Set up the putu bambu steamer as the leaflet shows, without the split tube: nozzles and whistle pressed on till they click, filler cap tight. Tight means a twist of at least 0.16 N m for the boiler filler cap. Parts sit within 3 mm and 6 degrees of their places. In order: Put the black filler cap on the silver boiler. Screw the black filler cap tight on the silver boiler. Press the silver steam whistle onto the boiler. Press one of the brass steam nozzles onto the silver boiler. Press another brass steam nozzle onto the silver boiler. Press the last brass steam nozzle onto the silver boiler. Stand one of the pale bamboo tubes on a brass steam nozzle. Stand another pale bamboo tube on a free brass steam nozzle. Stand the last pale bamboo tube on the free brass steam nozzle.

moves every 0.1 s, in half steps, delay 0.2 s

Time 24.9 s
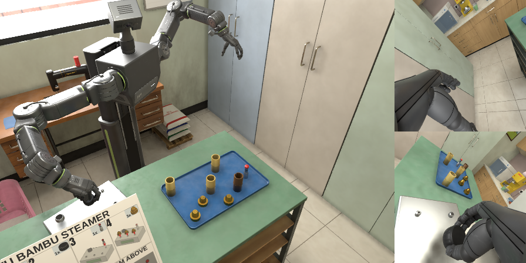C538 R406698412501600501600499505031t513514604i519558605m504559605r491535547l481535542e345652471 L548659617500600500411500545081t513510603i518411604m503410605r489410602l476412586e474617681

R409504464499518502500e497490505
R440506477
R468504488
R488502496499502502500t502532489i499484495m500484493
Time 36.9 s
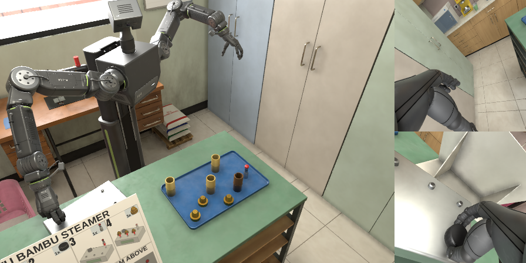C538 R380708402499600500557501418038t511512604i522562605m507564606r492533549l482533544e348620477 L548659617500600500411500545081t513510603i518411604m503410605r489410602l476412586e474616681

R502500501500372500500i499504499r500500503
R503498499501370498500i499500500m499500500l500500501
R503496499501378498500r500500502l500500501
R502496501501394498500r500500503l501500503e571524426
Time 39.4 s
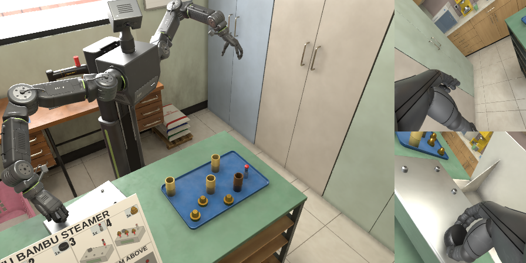C538 R380709402498600501584502445032t512515604i520559605m505560605r492533554l482533549e342635477 L547659617500600500411500545081t513510603i518411604m503410605r489410602l476412586e474616681

R498498504498554499500r500500498l500500498
Rr500500498l500500498
hold
Rt504533488r500500498l500501498
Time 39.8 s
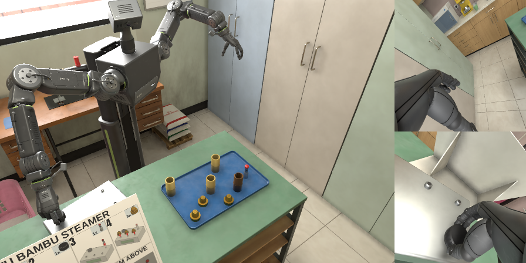C538 R381708402499600500543500410031t512516604i521558605m505560606r492533552l482533547e353615475 L548659616500600500411500545081t513510603i518411604m503410605r489410602l476412586e474616681

hold
R498498504
Rr499501499l500501499
hold
hold
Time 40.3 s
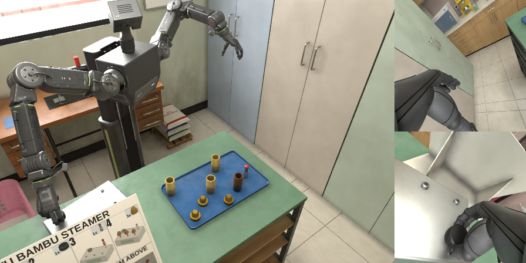C538 R381708402500600500541500409030t512516604i521558605m505560606r492534549l482535544e354614474 L548659616500600500411500545081t513510603i518411604m503410605r489410602l476412586e474616681

R499498502
Rt505533488r500501499l500500499
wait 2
R498498504t505532489i497482494
R498498504500498500500t502516497i498491498m500490497
R497498505500496500500t499500500i500501500m500500501
R497498505500492500500t500499500m500501500
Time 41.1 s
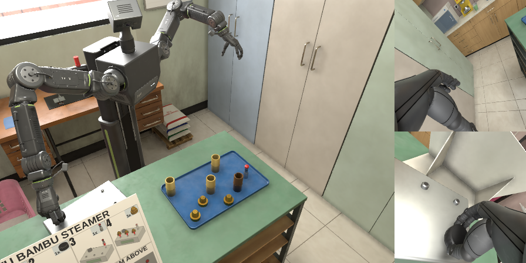C538 R381708402500600500541500409031t512516604i521558605m505560606r492535548l482535543e354614474 L548659617500600500411500545081t513510603i518411604m503410605r489410602l476412586e474616681

R497498505500482500500t500499500i500501500m500502500
R498498504500456500500t500498500i500501500m500501499e438570525
R499498502500426500500t500497500i500502500m500502500
R499500502500400500500t500493500i500509500m500508499r500500502l500500502e433634518
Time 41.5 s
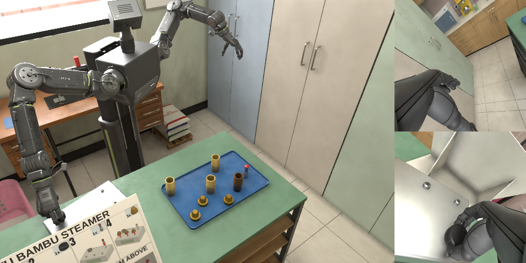C538 R380708402499600500544500410035t512514605i521561606m505563606r492535548l482535543e352616475 L548659617500600500411500545081t513510603i518411604m503410605r489410602l476412586e474616681

R502500501501384498500i499510499m500509499r500499505l500499503
R502500501501376498500t500496500i499507500m500506500l501498505
R504498500501370498500m500501500l500499503
R503498499499376497500r500500502
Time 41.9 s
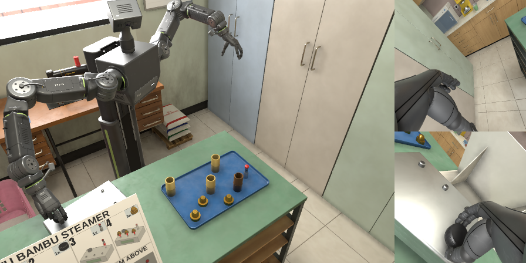C538 R380709402499600500580501440047t512509605i521568606m505570605r492535549l481535544e341634478 L547659617500600500411500545081t513510603i518411604m503410605r489410602l476412586e474616681

R503496499500386500500t500501500r500500502l500500501e571532419
R502496501500414500500l500500501e567502433
R502496501500448500500r500500502
Rl500500501
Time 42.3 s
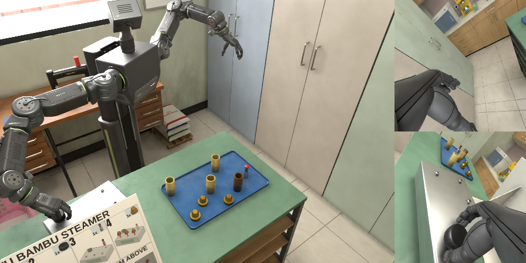C538 R380709402500600500600500505051t512507605i520571606m505571605r492534553l481534547e348647468 L547659617500600500411500545081t513510603i518411604m503410605r489410602l476412586e474616681

hold
hold
Rl501500501
R499500502
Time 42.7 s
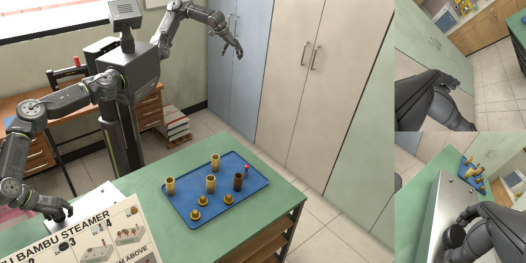C538 R381708402500600500596500528050t512508605i520571606m505571605r492534555l481533549e353646463 L548659617500600500411500545081t513510603i518411604m503410605r489410602l476412586e474616681

hold
R498500504l500499501
hold
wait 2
Rm500499500
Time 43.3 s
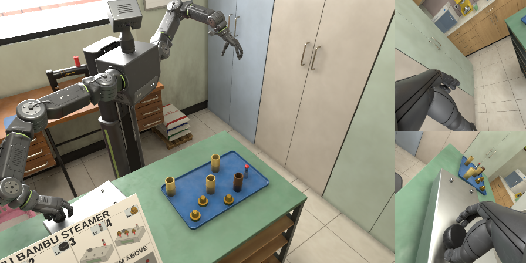C538 R380708402500600500596500528050t512508605i520571606m505571605r492534555l482533550e353646463 L548659617500600500411500545081t513510603i518411604m503410605r489410602l476412586e474616681

R499498502500502500500t500505500i500496500m500495500
hold
R499498502500504500500i500496500m500495500
R499500502500506500500t500504500i500495500m500495500
R499500502500508500500t500504500i500495500m500495500
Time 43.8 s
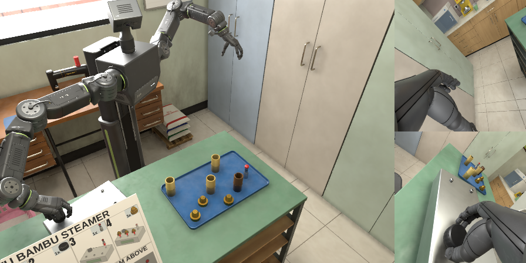C538 R380708402500600500596500527042t512512605i520568606m505567605r492534555l482532550e353645463 L548659617500600500411500545081t513510603i518411604m503410605r489410602l476412586e474616681

R499500502500518500500i500494500m500495500
R499498502500548500500t501499500i500494500m500495500
R499498502500586500500i500494500m500499500e443476561
R499498502500614500500t501502499i499498499m500498499e432470578
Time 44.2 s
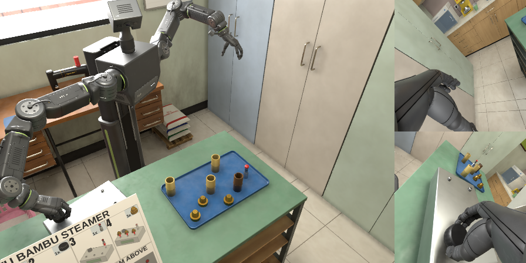C538 R380709402500600500598500521035t512513605i520562606m505562606r492534555l482532550e352645464 L547659617500600500411500545081t513510603i518411604m503410605r489410602l476412586e474616681

R498498504498626499500t501516497i499493498m499493497r500500499l500501499
R496498503498630499500t502529492i498487496m499486495r500500497l501500498
R497496501498630499500t504535488i498481494m499481493
R499496502496622498500l501500498e547360503
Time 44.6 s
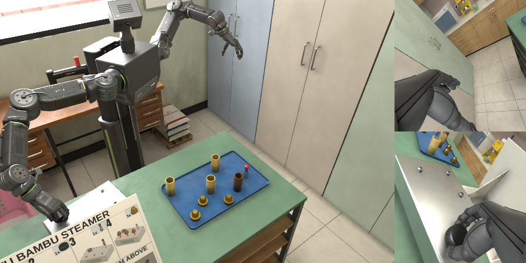C538 R380709402498600501592502462033t512515604i520560605m505561605r492534555l482533550e344641474 L548659617500600500411500545081t513510603i518411604m503410605r489410602l476412586e474616681

R499496502496606498500i497480494m500480492r500500498l501500498
R498496504497572496500r500500498
Rr500500498l500500498
R498496504
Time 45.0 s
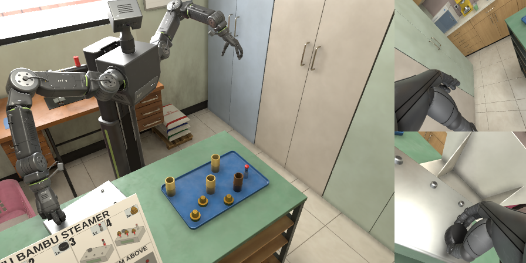C538 R380709402499600500550501413031t513517604i521559605m506561605r492534552l483533547e347621477 L548659617500600500411500545081t513510603i518411604m503410605r489410602l476412586e474616681

R498496504500504500500i497482494m498480492r500500498l500500498
hold
hold
Rr500501498l500501499
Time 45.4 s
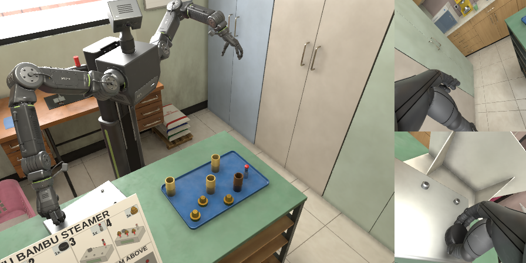C538 R380709402500600500540500409030t512517604i521559605m506561605r492534550l482533545e354614474 L547659616500600500411500545081t513510603i518411604m503410605r489410602l476412586e474616681

hold
Rt502517496i498490498m500489497r500500499
R496496503500498500500t499500500i500499500m500499500r500499501l500499501
R498498504500494500500t500499500i500501500m500501500
R498498504500488500500t500499500i500501500m500501500
R498498504500470500500t500499500i500502500m500502500
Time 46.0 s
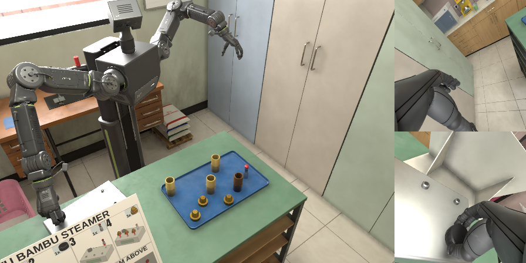C538 R381709402500600500540500409031t512516604i521560606m505562606r492534548l482534544e354614474 L548659616500600500411500545081t513510603i518411604m503410605r489410602l476412586e474616681

R499498502500440500500t500498500i500502500m500502500e427594531
R499498502500412500500t500492499i500508499m500508499r500500502l501500501
R499500502500390500500t500493500i499508499r500500503l500500502
R502500501500378500500m500505499l500500503e486622475
